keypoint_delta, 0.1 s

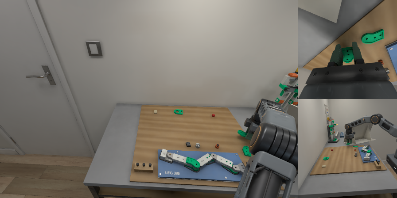R 542 566 478, 0 100 0, -53 0 -85, 28. Base. Camera 622, 0 57 82, 100 0 0

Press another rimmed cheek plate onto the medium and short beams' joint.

R476468489488500474512500526
